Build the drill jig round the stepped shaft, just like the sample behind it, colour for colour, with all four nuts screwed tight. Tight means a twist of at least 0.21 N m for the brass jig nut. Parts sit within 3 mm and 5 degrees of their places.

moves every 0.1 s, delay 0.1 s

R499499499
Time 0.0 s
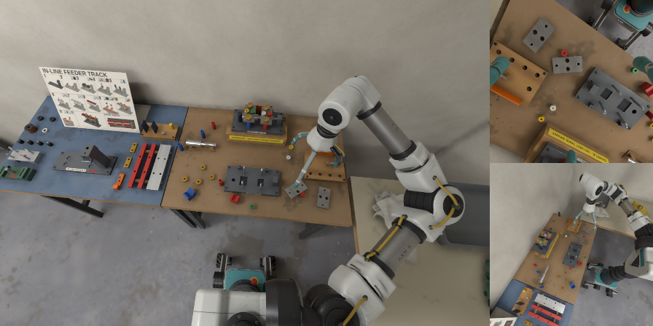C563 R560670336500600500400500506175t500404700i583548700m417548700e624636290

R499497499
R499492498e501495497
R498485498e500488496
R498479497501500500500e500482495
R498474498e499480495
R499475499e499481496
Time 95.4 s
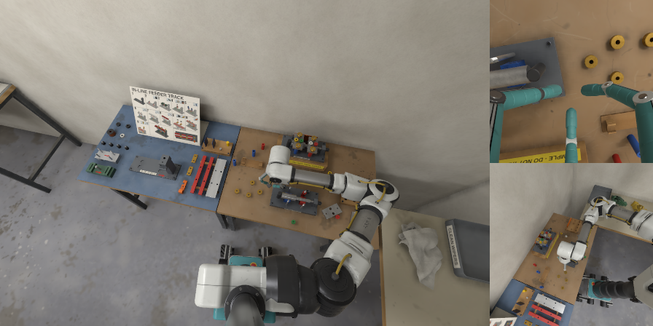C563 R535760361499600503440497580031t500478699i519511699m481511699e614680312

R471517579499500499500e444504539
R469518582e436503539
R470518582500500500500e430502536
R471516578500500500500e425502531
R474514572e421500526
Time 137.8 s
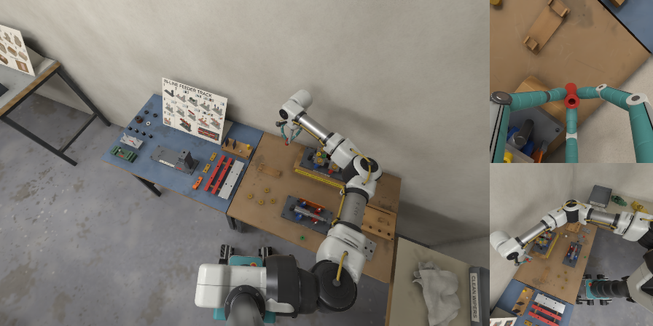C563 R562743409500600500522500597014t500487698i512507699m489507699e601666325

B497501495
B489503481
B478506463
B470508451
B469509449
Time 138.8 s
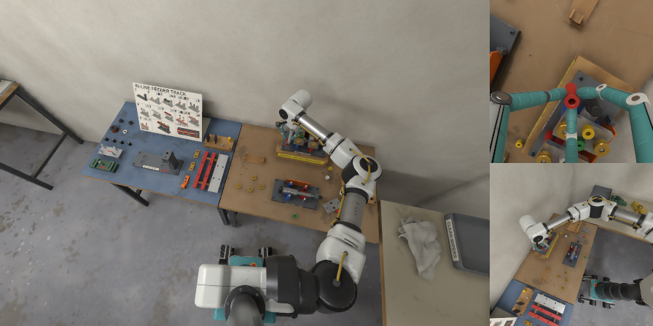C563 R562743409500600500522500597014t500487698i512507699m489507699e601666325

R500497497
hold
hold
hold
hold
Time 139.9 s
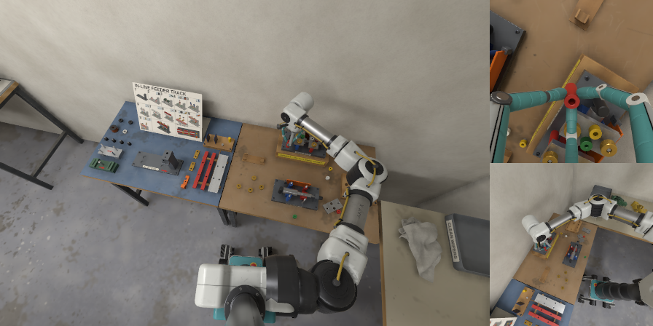C563 R564743401500600500522500597014t500487698i512507699m489507699e611666318

R519499423e555499450
R520499420e552498446
R520501418e547497444
R520508418e543498441
R520515419e538497440
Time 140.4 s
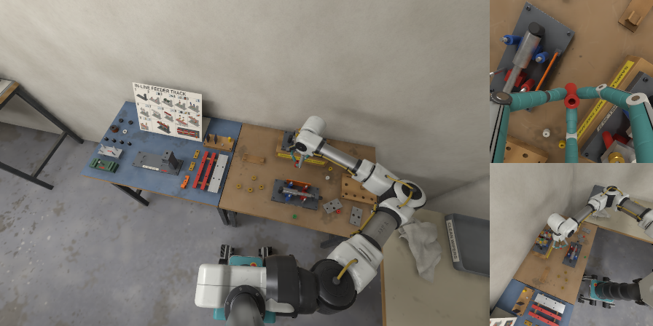C563 R572744369500600501522499597014t500487698i512507699m489507699e633666295

R519522422498501500500
R517525429
R512522444
R508515462
R503507480
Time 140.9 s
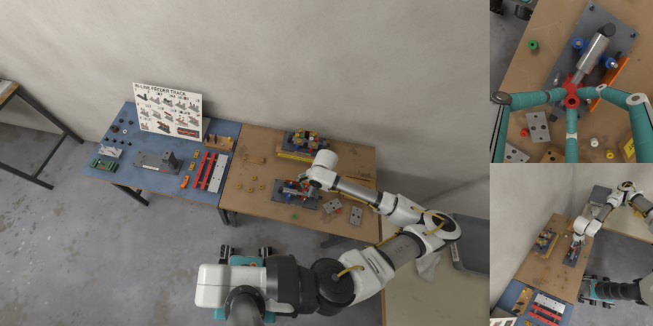C563 R579753340500600500523500597014t500487698i512507699m489507699e643665274

R501503491
hold
hold
hold
R499500499502500499500t500515495m521487490
R498502499504500499500
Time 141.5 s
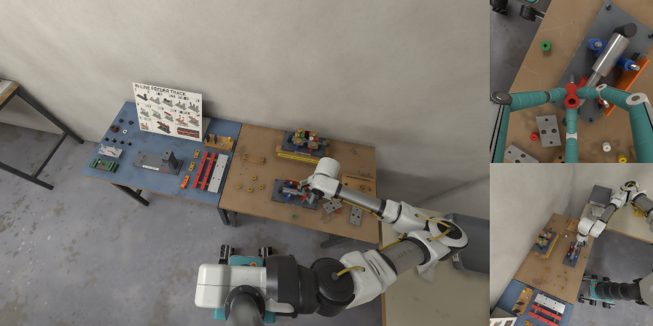C563 R580755336500600500523500597014t500487698i512507699m489507699e643666272

R498504499
R498504499
R499503500501500500500
R499504500
R499507499
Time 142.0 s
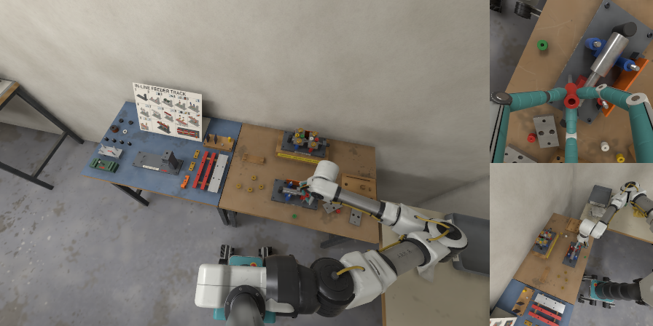C563 R580757337501600503523497597014t500487699i511507699m489507699e644666272

R499512498
R499521499
R499529499
R499534499
R499534499i479486490m521488491
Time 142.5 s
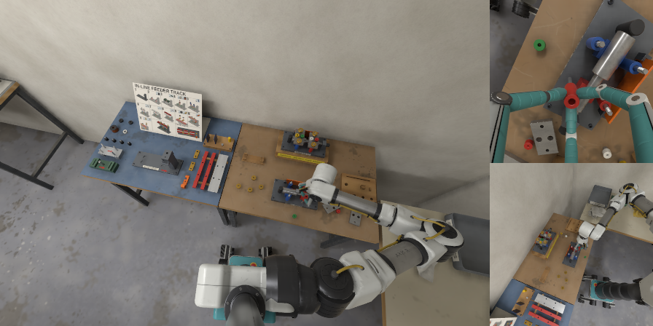C563 R580765337501600503523497597014t500487699i511507699m489506699e643670273

R499528499
R499521499
R499511499
hold
hold
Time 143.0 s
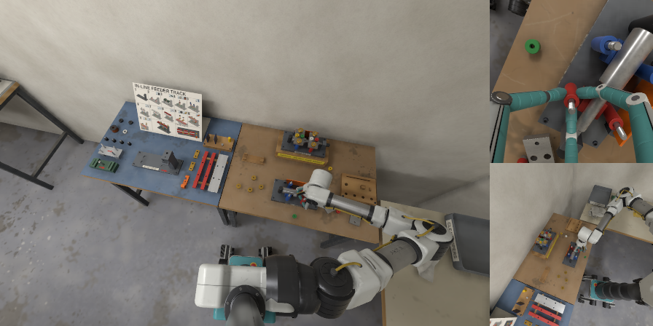C563 R580776337501600503523497597014t500487699i512507699m489507699e641674273

hold
Rt500508498i489493496m511494496
Rt500499500i500500501m500500501
Ri501500500m499500500
R499500499t500499500i501501500m499501500
Rt500498500i501501499m499501499
Rt500497500i502501500m498501500
Rm498501500
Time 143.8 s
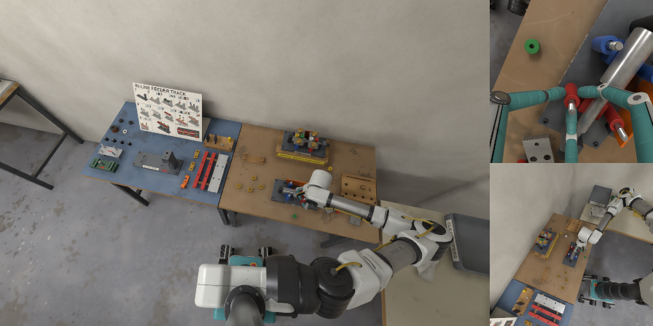C563 R580776337501600503523496597019t500484699i514508699m486508699e641674273

Ri502501500m498501500
Rt500499500i502501500m498501500
Rt500499500m498501500
Rt500499500
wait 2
R499491499t500499500
R499483499
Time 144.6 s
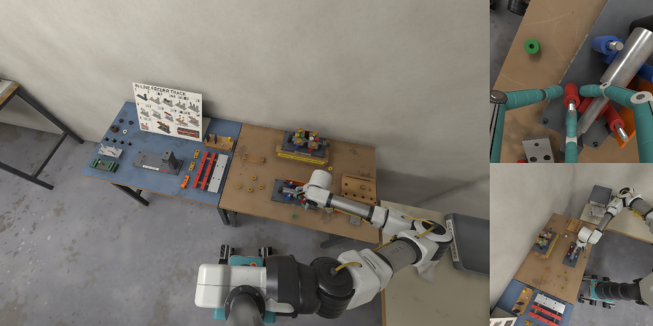C563 R580775336501600503523497597026t500481699i517510699m483510699e642674273

R499468499e505484495
R499459499
R498459499
R498468499
R498482499
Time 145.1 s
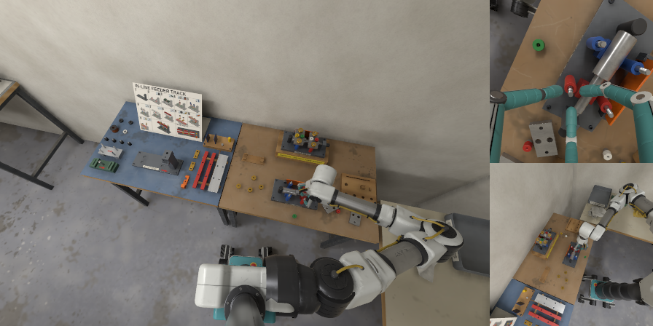C563 R580761336501600504523496597027t500480699i517510699m483510699e643668272

R499491500
R499497499
hold
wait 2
B500499499
B499491491
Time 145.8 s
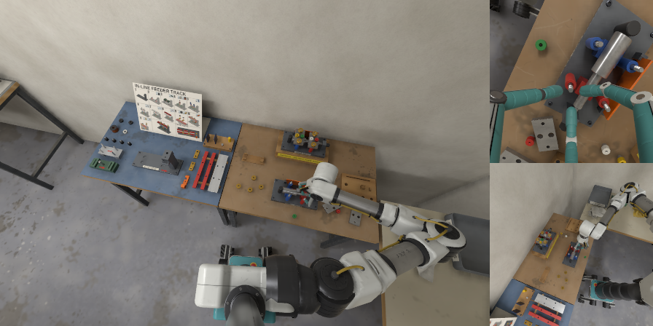C563 R580759336501600503523496597027t500480699i517510699m483510699e644667271

B497478477
B495464463
B493455455
B493454454
B494461460
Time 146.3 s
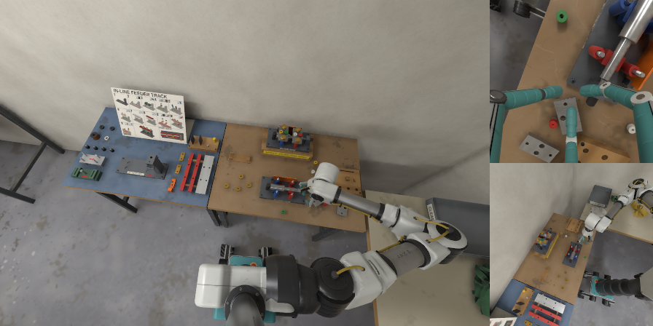C563 R584759336501600503523496597027t500480699i517510699m483510699e651667267

B496475472
B498491487
hold
hold
hold
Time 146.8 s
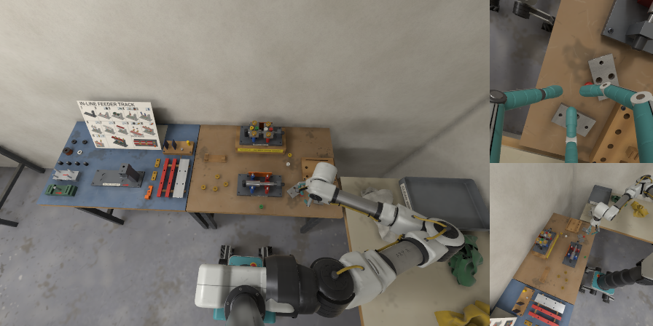C563 R576760337500600504523496597027t500480699i517510699m483510699e638668274

hold
hold
hold
hold
hold
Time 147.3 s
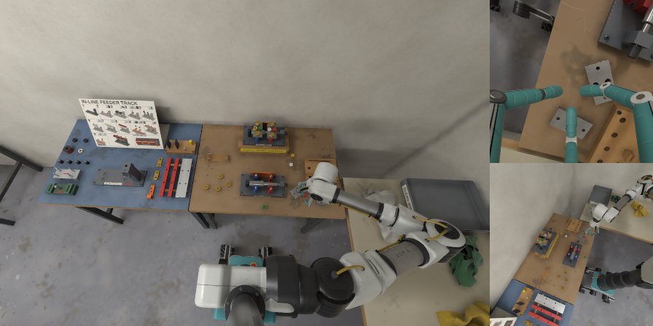C563 R581760336501600503523496597027t500480699i517510699m483510699e644667271

hold
hold
hold
R499499499500499500500t500499500i502501500m499501500
R502502500500494500500t500493500i507504500m494503500
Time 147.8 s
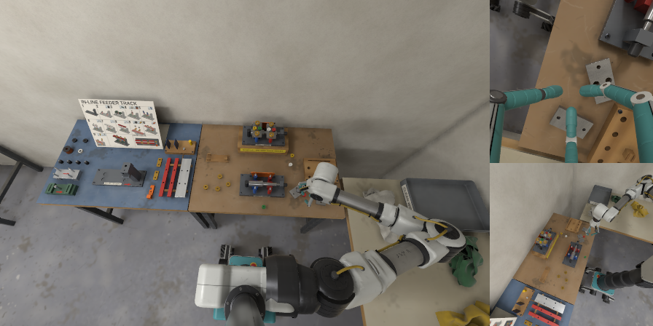C563 R580760336501600503523496597027t500480699i517510699m483510699e643667272

R506505502500487500500t500488500i511506500m489506500
R513512506500474500500t500484500i514508500m486508500
R520518509499461500500t500486500i513507500m487508500
R526525512499449499500m492505500
R530529513499442499500
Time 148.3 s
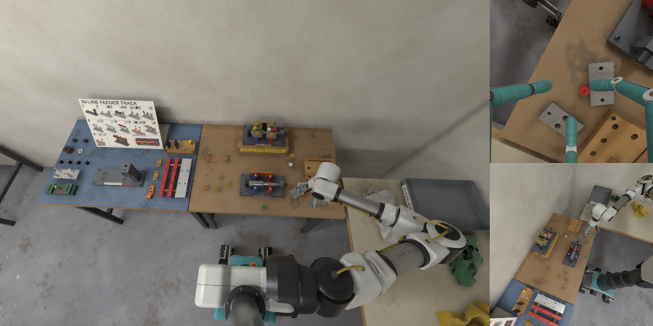C563 R585764339499600503489497599066t500460699i534519699m466520699e644668271

R531531514499438499500
R531531514499437499500e498502505
R529529514500440499500e497503507
R526525513500446499500e497502508
R520519508500459499500
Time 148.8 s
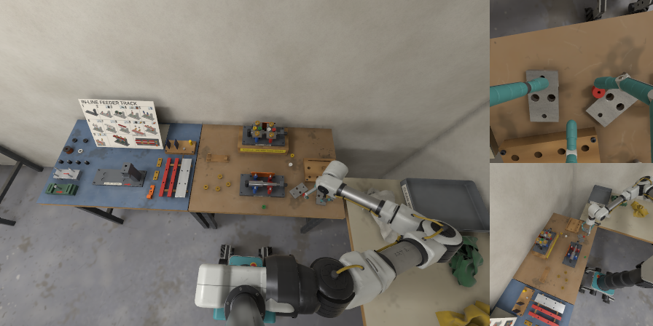C563 R599778345499600500416499554070t500459699i536520699m465521699e643669273

R514512505500471499500
R506505502501484499500
hold
hold
hold
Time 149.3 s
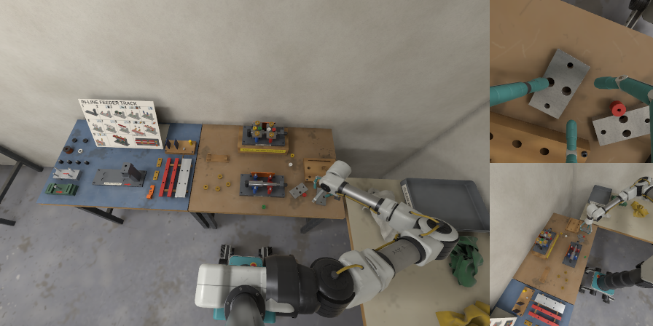C563 R604782347500600500403500523070t500459699i536520699m465521699e642670274

Rt500487501i492496500m508495500
hold
Rt500488500i493496500m507495500
Rt500494499i493496500m506496500
Rm505497500
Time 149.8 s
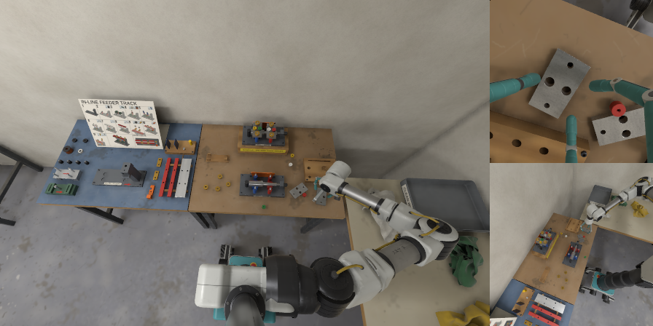C563 R603782347500600500403500523067t500445700i528516699m473515700e642670274

Rt500498500
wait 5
R500499499
hold
hold
hold
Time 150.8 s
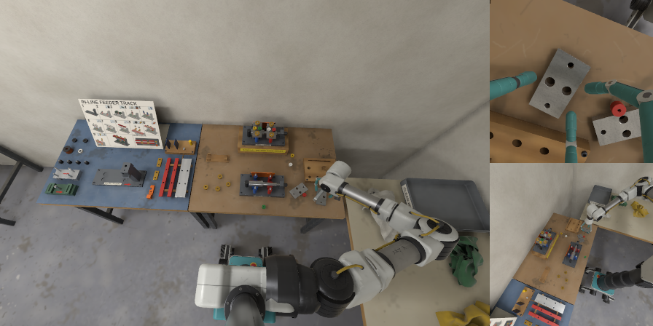C563 R604782347500600500403500523062t500441699i523514699m477513699e642670273

R499504499
R499509500
R499513500
R499513500
R499509499
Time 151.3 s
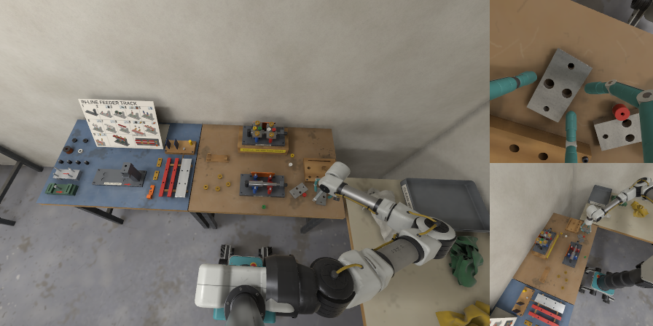C563 R604786347500600500403500523062t500441699i523514699m477513699e641671275

R499504498500500500500
hold
hold
hold
Rt500515500i492495500m508496500
hold
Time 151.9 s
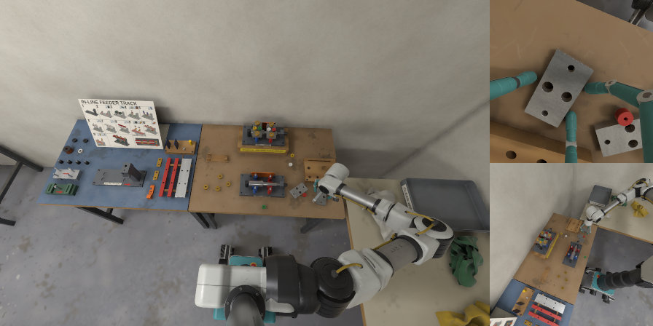C563 R604788347500600500403500523057t500446700i521512699m479512700e641672275

Rt500512500
Rt500514499i495496499m505496499
Rt500516499i493494499m506494499
Rt500516498i492491498m507491498
Rt500516498i492488497m508488497
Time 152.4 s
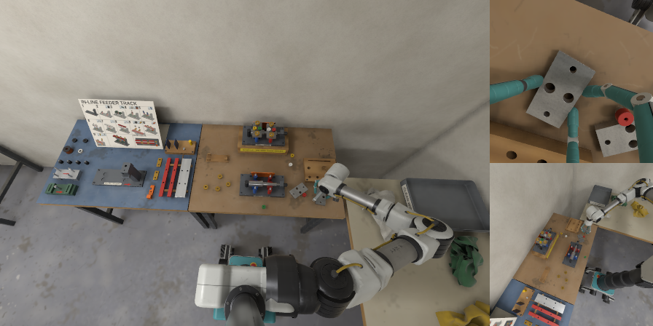C563 R604788347500600500403500523046t500452700i516512700m484511700e641672275

Ri492486496m508486496
Ri493484495m507484495
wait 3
R499498499
hold
R498495500
R496489500
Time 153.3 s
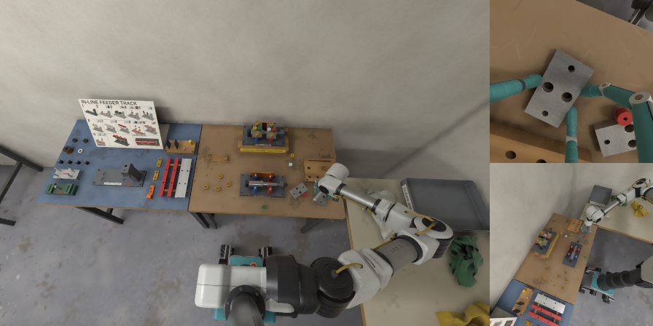C563 R604788347500600500403500523045t500450700i516509700m484509700e641672275

R487477502500499500500
R474462504500498500500
R458449507500497500500
R443442509500496499500
R433444511500495499500e487492533
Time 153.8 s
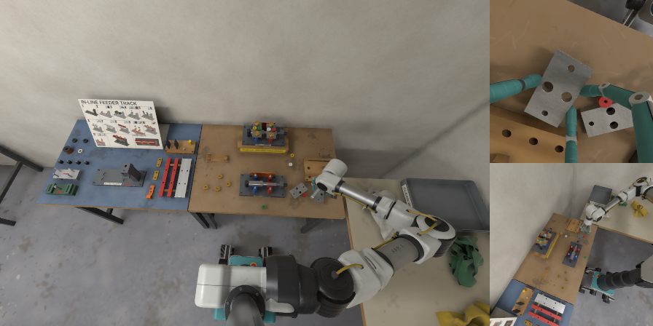C563 R594775349499600500402499521045t500449700i516509700m484509700e640669278

R428454511500495499500e482496540
R427467511499495500500e477500544
R427481511499495500500e472505546
R428490511500495500500
R428496512500495500500
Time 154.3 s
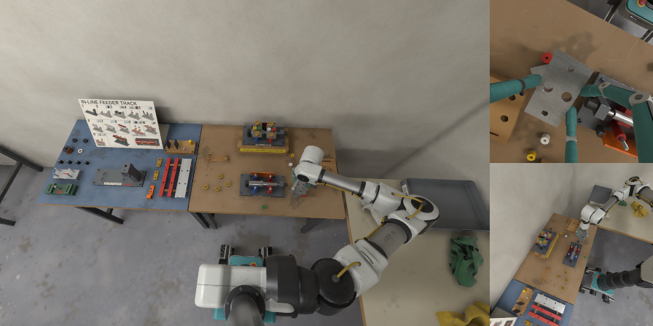C563 R564760354500600500401500513045t500449700i516509700m484509700e630670297

R430498511500495500500
R433499510500495500500
R444501508
R459504505501497500500e473506522
R475505503
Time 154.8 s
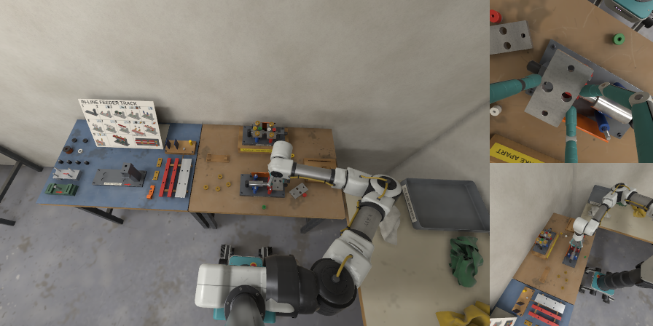C563 R537761359500600500400500507045t500449700i516509700m484509700e614675314

hold
hold
hold
hold
R499500498500500499500
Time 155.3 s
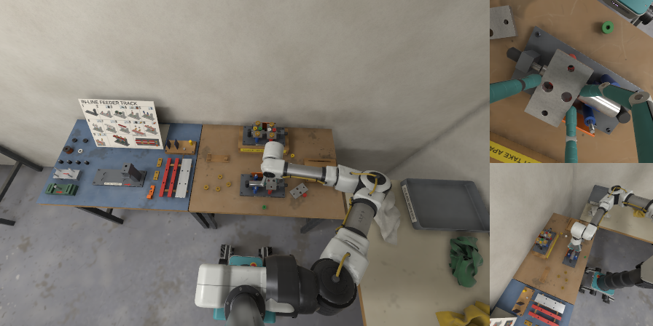C563 R533763360500600500400500505045t500449700i516509700m484509700e612676315

R499502498500500498500
R499503498
R499502499
hold
R499500499
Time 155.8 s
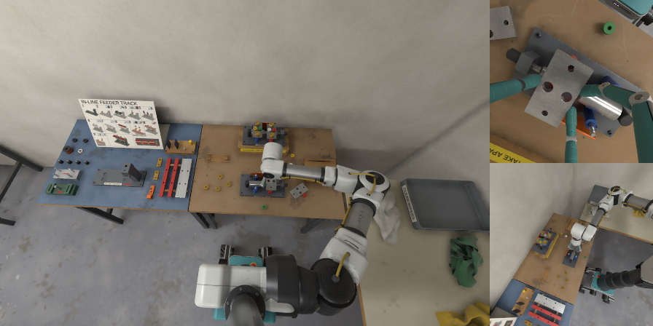C563 R533764359501600500400501505045t500449700i516509700m484509700e611677315

hold
R498499499
R498499498
R499499498
R499500498
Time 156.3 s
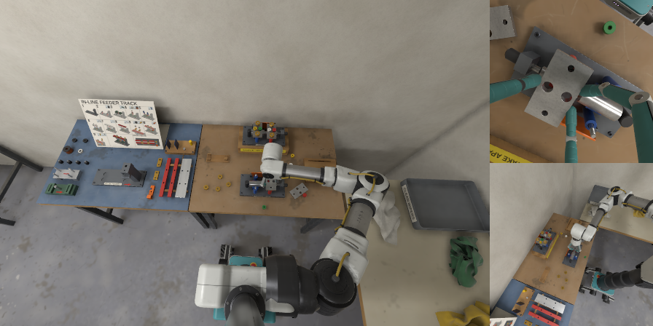C563 R533765359501600500400501505045t500449700i516509700m484509700e611677315

R500500499
hold
hold
hold
R500499499500500501500
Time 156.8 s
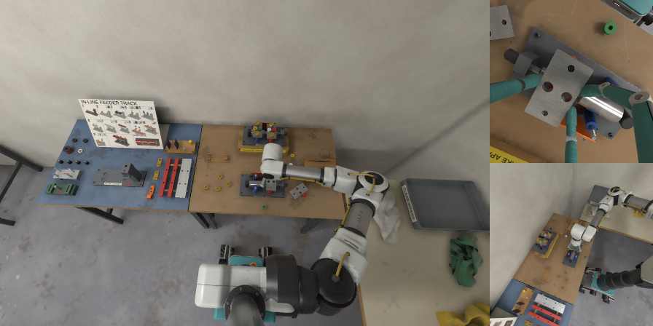C563 R533766359501600500400501505045t500449700i516509700m484509700e611677315

R500501499500500502500
R501502499500500503500
R501503499
R500502499
R500502499
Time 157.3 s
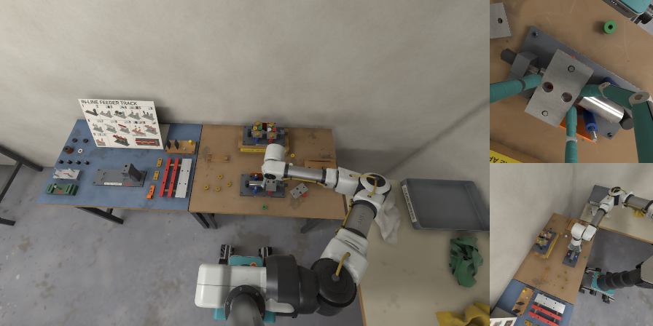C563 R533767359498600500400498505045t500450700i516509700m484509700e613678314

R500501499500500500500
R500501499
R499501499500500499500
R499502499500500498500
R498503499500500497500
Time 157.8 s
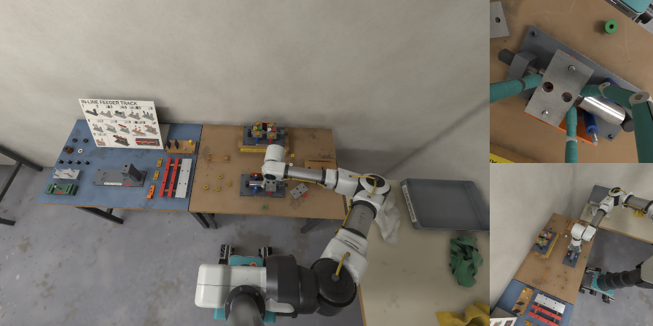C563 R533769359498600500400498505045t500450700i516509700m484509700e612679314

R498503499500500496500
R498503499
R498502499
hold
hold
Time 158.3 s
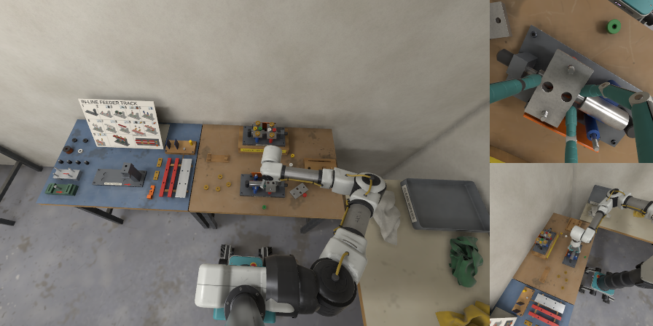C563 R533771359501600500400501505045t500449700i516509700m484509700e610680315

hold
Rt500492500i507504500m493504500
Rt500488500i508505500m492505500
Rt500485500i508505500m492505500
R499500499t500495500i504502500m496502500
Rt500505500i499499500m501499500
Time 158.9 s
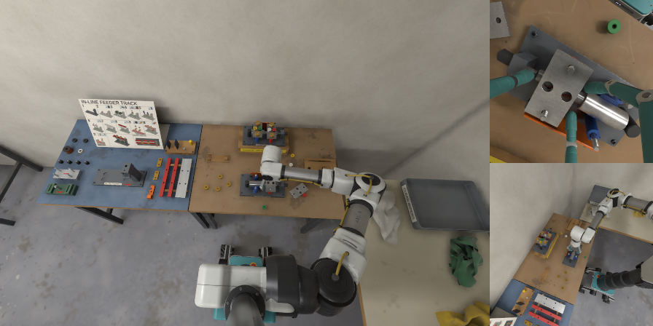C563 R533771360502600500400502505067t500436700i524514700m476514699e610680315

Rt500508500i497498500m503498500
Rm503499500
Rt500502500
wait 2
R499492499
R500485499500499500500
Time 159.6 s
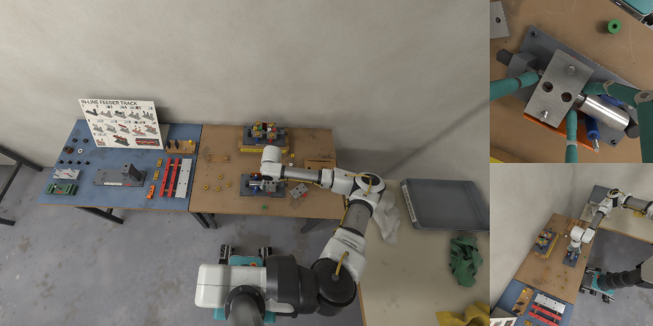C563 R533771360502600500400502505057t500444700i521512699m479512699e610680315

R503478499500495500500
R508476498500487500500
R517482498500473500500
R527490499500459500500
R536496499500446500500e526483482
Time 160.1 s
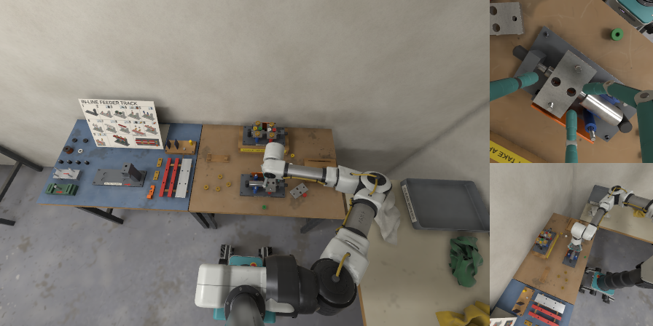C563 R537763359501600500401501485057t500444700i521512699m479512699e615674313

R541498499500439500500e528482479
R543498499500435500500e528482477
R544499498499433500500e526482477
R544501499499432500500
R543505499499433500500
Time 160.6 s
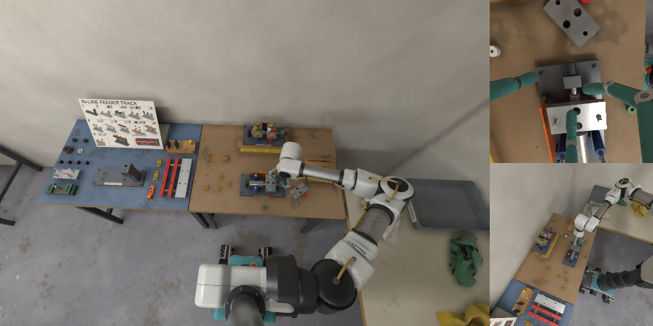C563 R555763359500600501452501412057t500444700i521512699m479512699e626667304

R543515499500434500500
R541526499500437500500
R535538499500446500500
R527543499500457500500e503510493
R516538499500473499500e499509499
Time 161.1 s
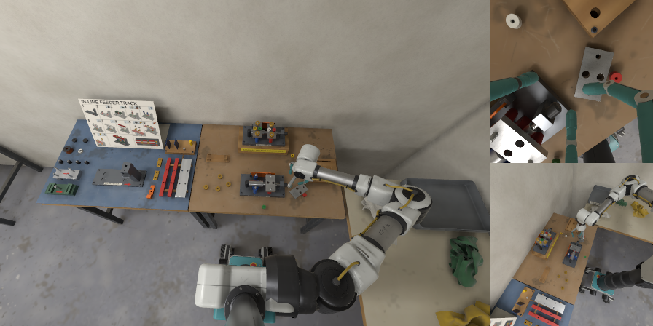C563 R572773360500600500540500408057t500444700i521512699m479512699e631668297

R508527499501486499500
R502514499
hold
R499500499500499500500
hold
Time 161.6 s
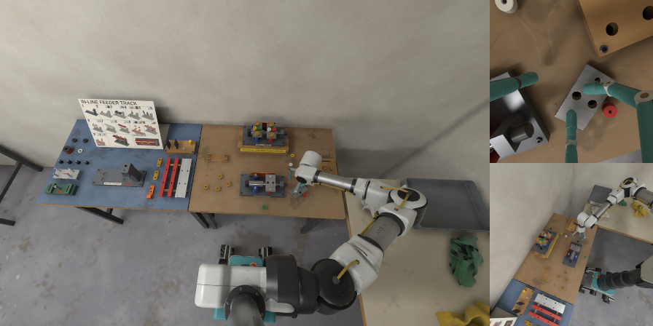C563 R576782359500600500556500417057t500444700i521512699m479512699e630669297

R499498500500500500500
hold
hold
Rt500515499i511507501m488507501
Rt500512500i513508502m486508502
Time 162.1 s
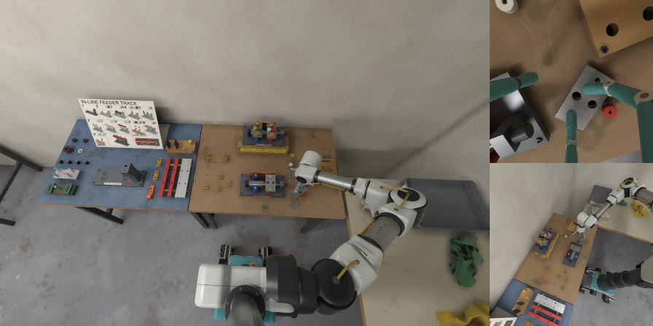C563 R576782359500600500556500417058t500448700i524513700m476514700e630669298

Rt500511501i514508502m486508502
Rt500508501i514508501m486508501
Rt500509501i514508501m486508501
Rt500510500i512507499m488507499
Rt500510500i510506498m490506498
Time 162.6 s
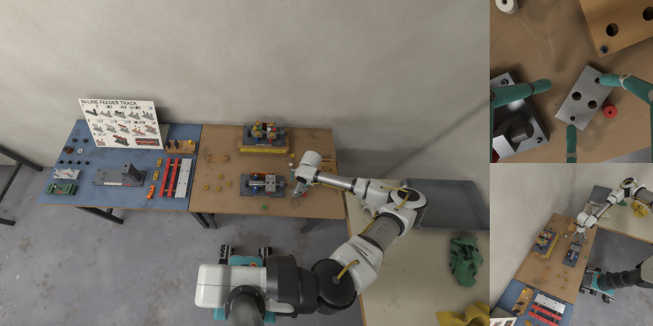C563 R576782359500600500556500417083t500466701i547527702m452528702e630669297

Rt500510500i509506498m491505498
Rt500510500i508505499m492504499
Rt500510499m495503499
Rt500510499i503501499
Rt500507499
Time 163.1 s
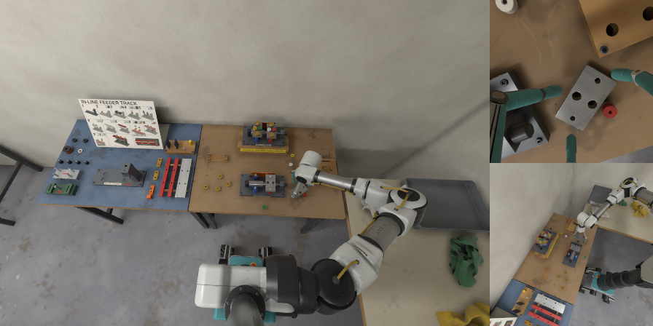C563 R576782359500600500556500417088t500483700i558533700m442534700e630669297

hold
R499500499
R498504499
R498509499
R498513499
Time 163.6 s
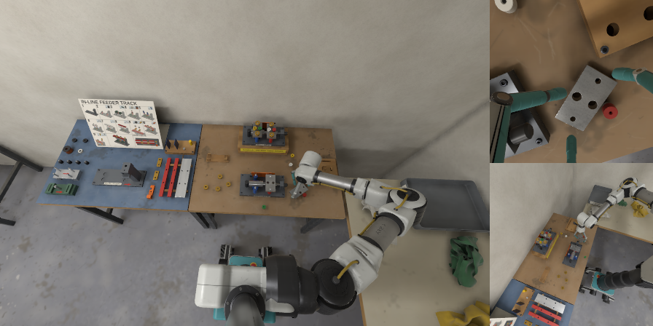C563 R575784359500600500556500417086t500486699i558533699m442534699e630670298

R499514499
R499509499
R499504499
hold
hold
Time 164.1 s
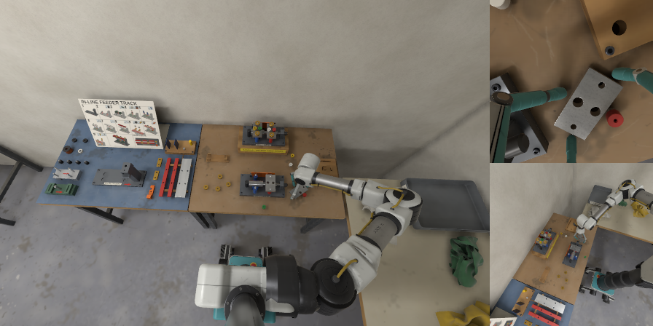C563 R575788359500600500556500417086t500486699i558533699m442534699e629672298

hold
Ri491495500m509495500
Ri489494501m510494501
Ri490495500m509494500
Ri489495500m509495500
Ri489495500m511495500
Ri488496500m512496500
Ri488497500m513498500
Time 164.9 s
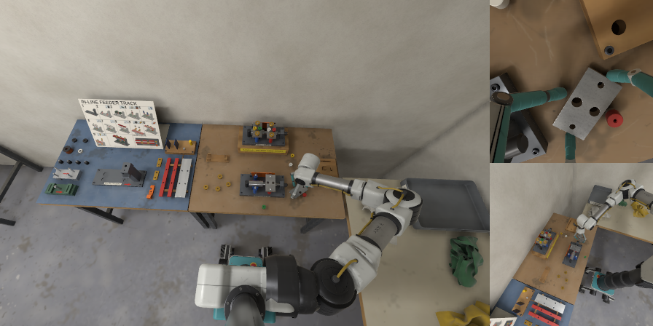C563 R575788359500600500556500417076t500486699i552530700m448530700e629672298

Ri487498500m513499500
Ri487499500m514500500
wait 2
R497499500
R495499501
R490499504
R486499506
R486499506
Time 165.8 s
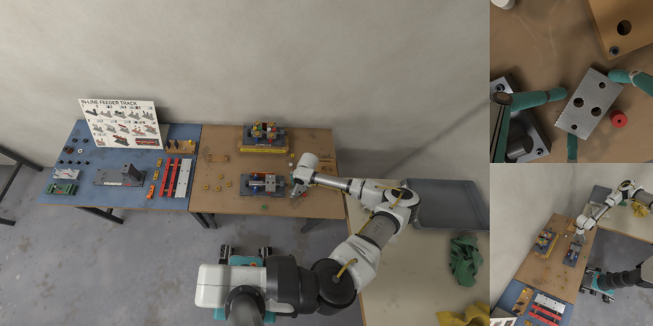C563 R573788361500600500556500417077t500486699i553530700m449531700e627673300

R489499504
hold
hold
hold
Rt500498500i505503500m493504500
Ri507504500m490506499
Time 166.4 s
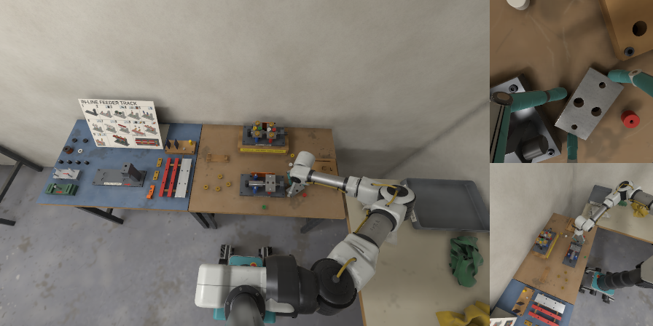C563 R571788362500600500556500417077t500486699i553531700m449531700e626673302

Ri509505499m489506499
Ri504502499m495502499
Ri499500500m501498500
Ri497498501m503497501
hold
